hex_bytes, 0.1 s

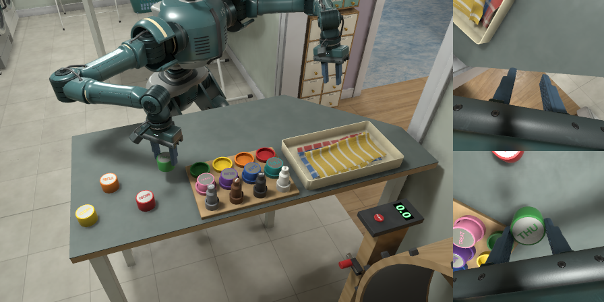R -199 737 790, -1 100 0, -89 -1 46, 50. L 357 678 1114, 18 97 -17, -70 25 67, 39. Base. Camera 822, -2 67 74, 100 2 0

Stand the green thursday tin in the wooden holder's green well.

7997777A38008008009A5800800800800800800A57800800800
